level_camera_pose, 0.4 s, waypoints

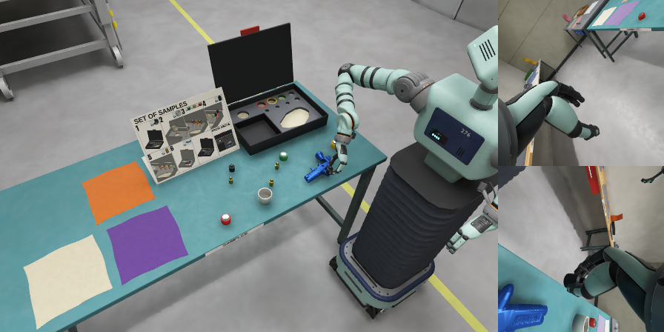R 335 1069 931, -47 88 -10, 20 0 -98, 19, tips 13 22 105, 17 53 105, 4 55 105. L 590 877 487, 0 100 0, 86 0 51, 50, tips 13 -8 105, 18 -71 105, 4 -71 105. Base. Camera 1180, 0 75 66, 100 0 0
R584767483453588490520500402019t500500500i500500500m500500500 L648719372500600500586500551050t500500500i500500500m500500500 B500500500

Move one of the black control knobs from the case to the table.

R584767483453588490520500402005t501514496i500492497m499496498 B601499506
